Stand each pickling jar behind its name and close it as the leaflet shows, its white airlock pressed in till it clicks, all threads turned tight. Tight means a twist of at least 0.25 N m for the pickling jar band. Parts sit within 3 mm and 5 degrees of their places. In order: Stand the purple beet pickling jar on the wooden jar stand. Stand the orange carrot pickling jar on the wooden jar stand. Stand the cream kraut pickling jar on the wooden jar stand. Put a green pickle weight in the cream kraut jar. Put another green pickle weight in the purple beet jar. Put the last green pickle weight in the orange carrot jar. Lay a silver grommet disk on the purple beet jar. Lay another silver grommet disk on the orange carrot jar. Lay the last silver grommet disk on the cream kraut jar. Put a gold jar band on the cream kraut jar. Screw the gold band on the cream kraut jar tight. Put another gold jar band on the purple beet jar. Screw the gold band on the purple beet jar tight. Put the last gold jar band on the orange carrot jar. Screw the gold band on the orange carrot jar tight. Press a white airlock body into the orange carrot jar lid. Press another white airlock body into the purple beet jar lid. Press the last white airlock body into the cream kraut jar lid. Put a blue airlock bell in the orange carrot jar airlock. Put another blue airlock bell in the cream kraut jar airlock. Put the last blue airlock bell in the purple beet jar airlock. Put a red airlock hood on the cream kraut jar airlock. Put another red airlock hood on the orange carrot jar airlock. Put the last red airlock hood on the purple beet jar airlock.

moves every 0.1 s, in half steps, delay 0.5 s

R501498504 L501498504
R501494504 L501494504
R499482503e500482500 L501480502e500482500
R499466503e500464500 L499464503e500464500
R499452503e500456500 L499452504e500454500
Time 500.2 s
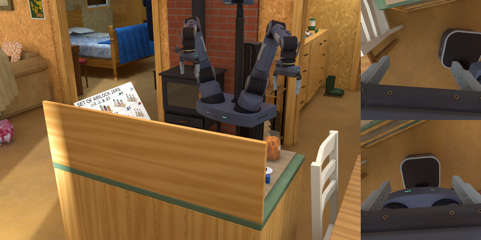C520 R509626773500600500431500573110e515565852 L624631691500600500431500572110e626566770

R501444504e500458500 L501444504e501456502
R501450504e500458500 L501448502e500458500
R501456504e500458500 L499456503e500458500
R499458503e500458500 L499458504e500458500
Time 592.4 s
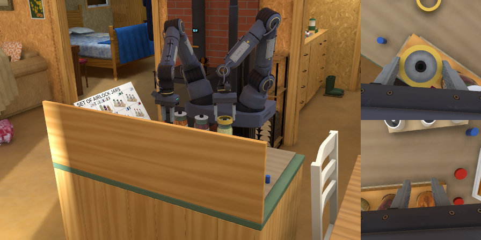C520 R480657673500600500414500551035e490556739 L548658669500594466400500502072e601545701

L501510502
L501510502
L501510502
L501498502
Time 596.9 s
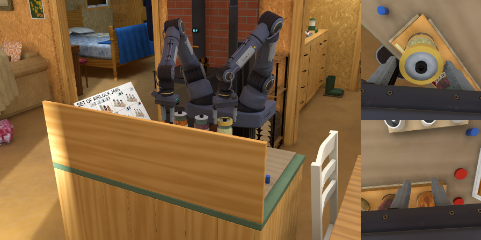C520 R480657673500600500414500551035e490556739 L549661671500600500403500475082e602549693

L501500502501610502500
L501500502500612500500
L499500503500610500500
L501500502500612500500e515516478
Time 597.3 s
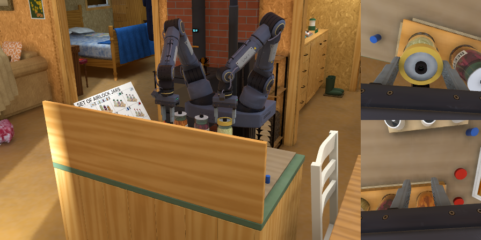C520 R480657673500600500414500551035e490556739 L548661671500600500410500544073e604550690

L501500502500610500500
L500500500500610500500
L500500500500610500500
L500500500500610500500
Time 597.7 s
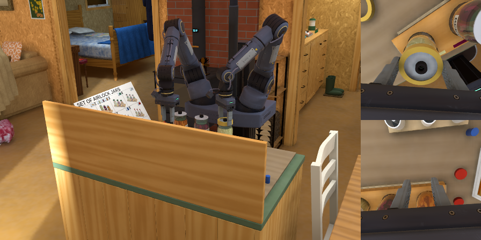C520 R480657673500600500414500551035e490556739 L549661671500600500461500592073e606552687

L501500502500612500500
L501500502500612500500
L501500502498610501500
L500500500498610501500
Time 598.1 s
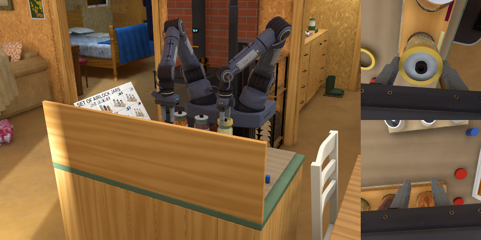C520 R480657673500600500414500551035e490556739 L549661671500600500541500591073e610555683

L500500500500610500500e515524473
L500500500500608500500
L500500500498610501500
L500500500498604501500
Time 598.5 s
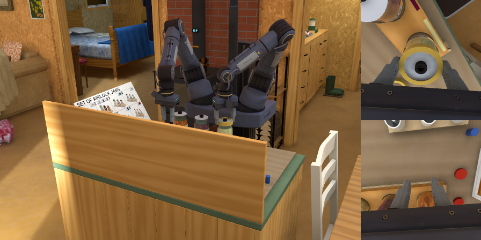C520 R480657673500600500414500551035e490556739 L549661671500600500597500523073e612558680

L500500500498564501500
L500500500497524499500
hold
hold
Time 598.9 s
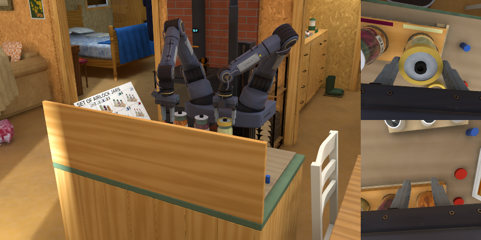C520 R480657673500600500414500551035e490556739 L549661671500600501584500445073e616562675

L501498502500500500500
hold
hold
hold
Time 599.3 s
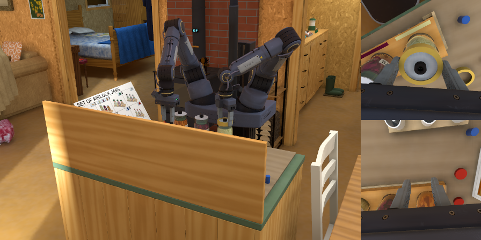C520 R480657673500600500414500551035e490556739 L549661671500600501547501412073e617565673

L499498503500500500512
hold
hold
hold
hold
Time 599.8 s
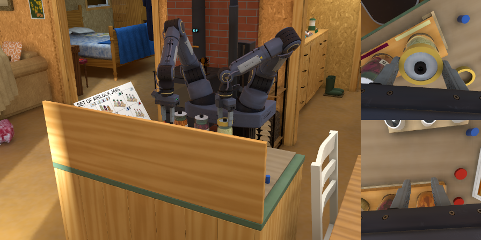C520 R480657673500600500414500551035e490556739 L549661671500600501547501412073e617565673

L501500502
L501500502500496500500
L501500502497464499500
L501500502497422499500
L499498503500398500500
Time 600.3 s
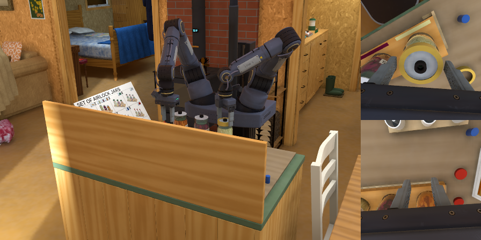C520 R480657673500600500414500551035e490556739 L548661671500600501547501412085e617565673

L501498502500392500500
L501498502500394500500
L501498502500394500500
L499498503500396500500
L501500502499394498500
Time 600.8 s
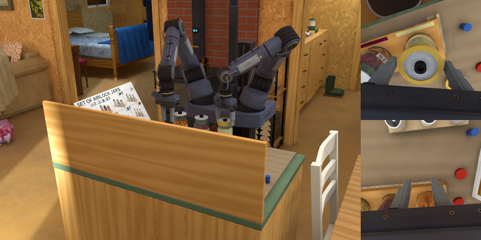C520 R480657673500600500414500551035e490556739 L549662671500600500569500427085e616563674

L501500502499392498500
L501498502500396500500e490490510
L499498503500394500500
L501500502500394500500
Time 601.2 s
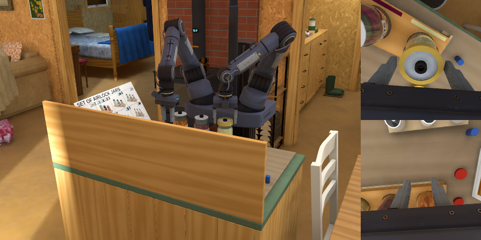C520 R480657673500600500414500551035e490556739 L549662671500600500600500497085e613559679

L499498503500394500500
L501498502500396500500
L501498502500394500500
L501498502500394500500
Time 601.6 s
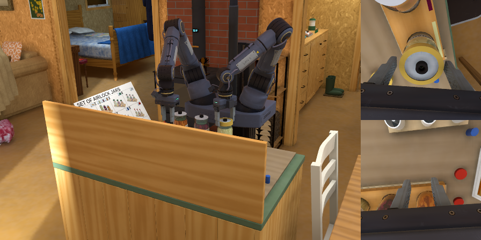C520 R480657673500600500414500551035e490556739 L549662671500600500573500568085e610556682

L499498503500392500500
L499500503500394500500
L501500502500396500500
L501498502500394500500
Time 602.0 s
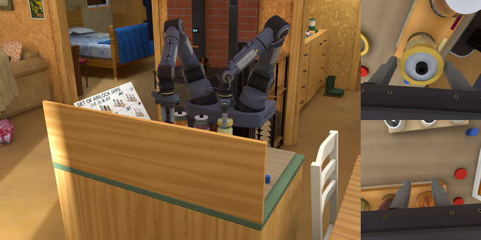C520 R480657673500600500414500551035e490556739 L549662671500600501514499599085e607553685

L499498503500394500500e490496510
L501498502500396500500
L501498502500394500500
L501498502500394500500
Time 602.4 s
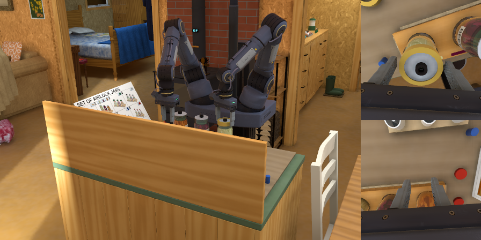C520 R480657673500600500414500551035e490556739 L548662671500600501432499574085e604551689

L501500502500394500500
L501500502500394500500
L499498503500396500500
L500498504500398500500
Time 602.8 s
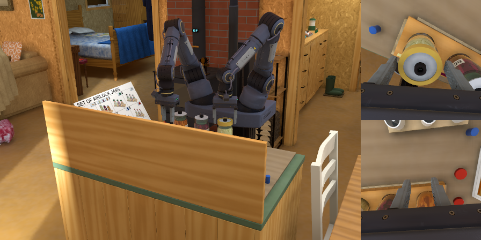C520 R480657673500600500414500552035e490556739 L548662671500600500401500515085e602549692

L501498502500428500500
hold
L501500502500496500500
hold
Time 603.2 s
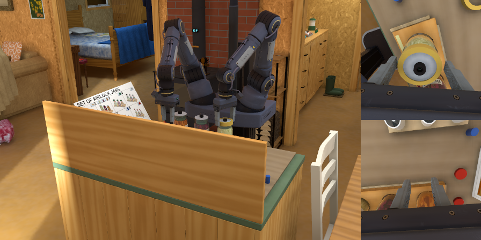C520 R480657673500600500414500551035e490556739 L549662671499600500426500433085e599548695

L501498502500500500460
L501498502500500500460
L502498503500500500460
hold
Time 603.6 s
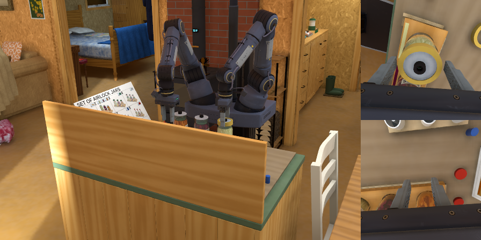C520 R480657673500600500414500551035e490556739 L549661671500600500468500405085e597547697

L500498504498502501460
L499500503498532501490
L501506502500570500490
L503512501500590500490
L503516501500594500500
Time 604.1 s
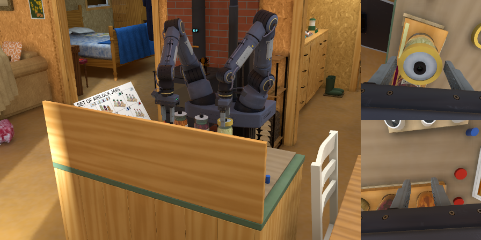C520 R480657673500600500414500551035e490556739 L549662671500600500468500405084e597547697

L503516501500596500500
L503518501500594500500
L503516501500596500500
L504516502500594500500
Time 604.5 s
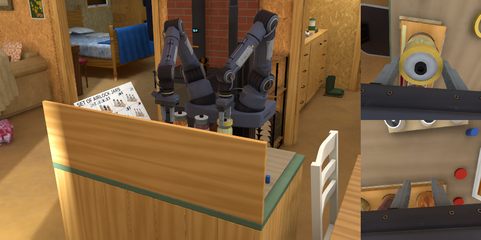C520 R480657673500600500414500551035e490556739 L548662671500600500446500416072e598547696

L504516502500598500500
L504518502500596500500
L504516502500596500500
L504516502500596500500
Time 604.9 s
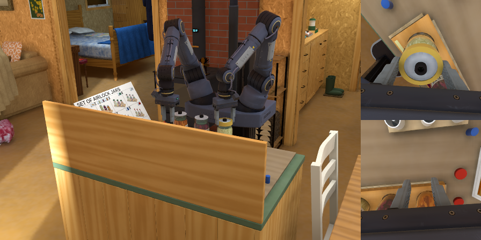C520 R480657673500600500414500551035e490557739 L548662671500600500408500461072e600549693

L504518502500598500500
L504518502500596500500
L504516502500594500500
L504516502500596500500
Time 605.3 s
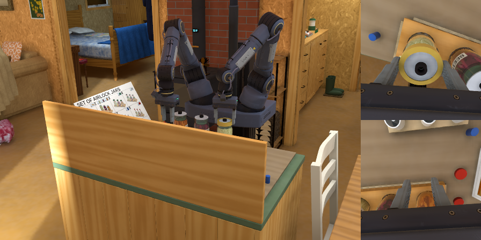C520 R480657673500600500414500551035e490557739 L548662671500600500407500537072e602550691

L504518502500598500500
L504518502500590500500
L505516501500578500500
L505516501500568500500
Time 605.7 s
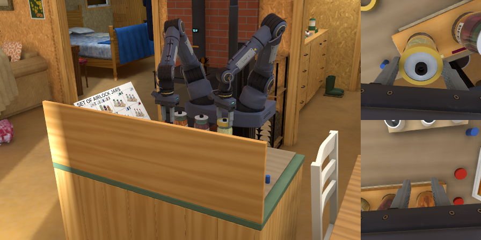C520 R480657673500600500414500551035e490557739 L548662671500600500453500588072e605552688

L504516500500564500500
L504518500500562500500
L503518501500560500500
L503516501500560500500
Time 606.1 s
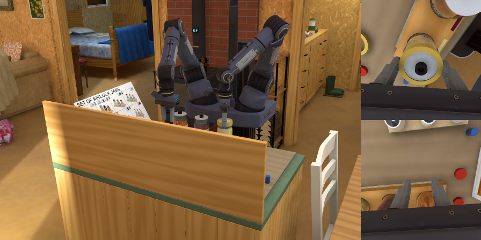C520 R480657673500600500414500551035e490557739 L548662671500600500512500599072e607553685

L504516500500562500500
L505518501500558500500
L505518504499544498500
L505518504499530498500
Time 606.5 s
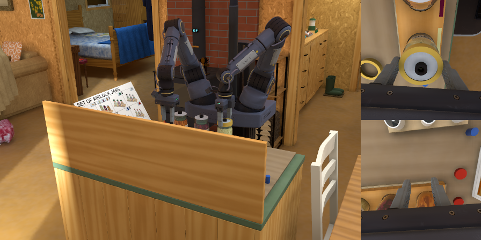C520 R480657673500600500414500552035e490557739 L548662671500600500558500581072e609555683

L505516504500524500500
L501500502500500500500
hold
hold
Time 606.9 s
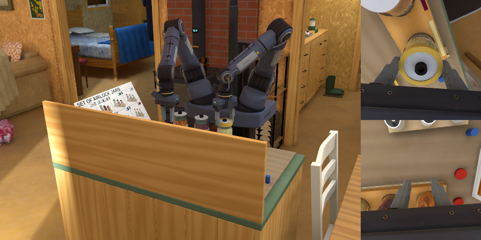C520 R480657673500600500414500551035e490557739 L548662671500600500589500546072e610556681

hold
hold
L501496502
L501492502
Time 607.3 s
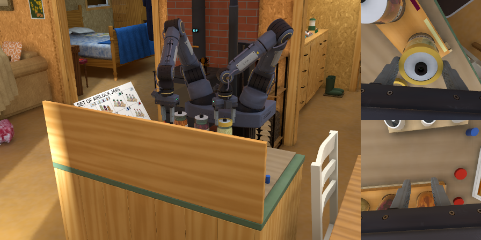C520 R480657673500600500414500552035e490557739 L548662671500600499594500534072e610557681

hold
L502492503
L500496504
L499500503
hold
L501498502
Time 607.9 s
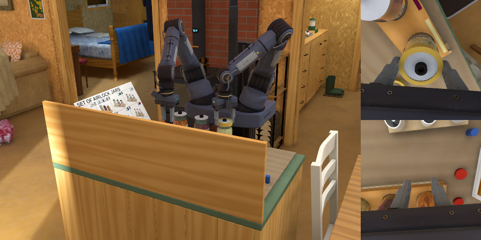C520 R480657673500600500414500551035e490556739 L548662671500600500593500536072e610556681

hold
hold
L501498502500500500520
hold
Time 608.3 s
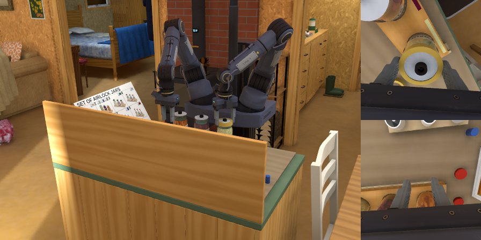C520 R480657673500600500414500551035e490556739 L548662671500600499593500536072e610556681

hold
hold
hold
L499500503
R484490504 L499488503
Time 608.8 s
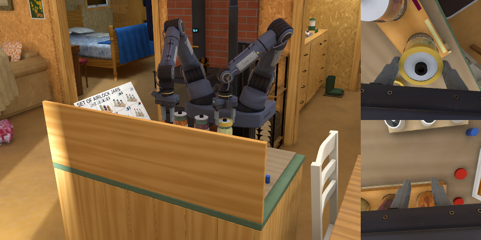C520 R480657673500600500414500552035e490556739 L548662671500600499593500536072e610556681

R457476509 L501464502
R430462510 L499450491500494500500
R417456513 L497452470500486500500
R410452512 L496464449500476500500
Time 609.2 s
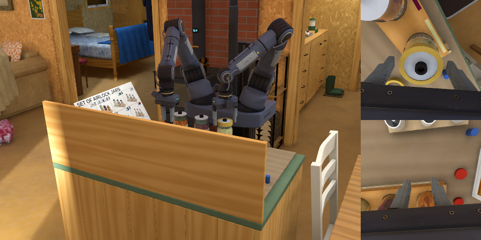C520 R480657673500600500414500551035e490556739 L548662671500600499593500536092e610556681

R408452513 L496478440500468500500
R408452513 L496492436500462500500
R408452513 L496502436500462500500
R416456511 L497514437500462500500
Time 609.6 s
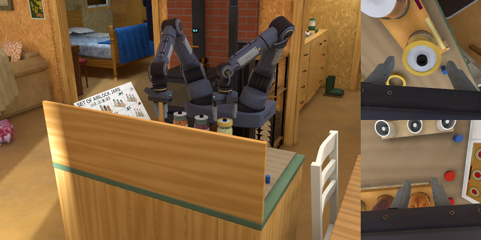C520 R470652675500600500414500551035e487556741 L548655669500600499592500539092e613554685

R428462511 L496524440500462500500
R452474509 L496534445497462499500
R480488505 L496540449497462499500
L497546454498462501500
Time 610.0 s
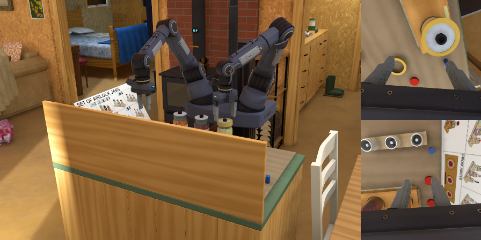C520 R450642677500600500414500551035e481557745 L547651656500600500580500560092e612555683

L498550455500462500500
L498550460500462500500
L497552463498462501500
L497552463498464501500
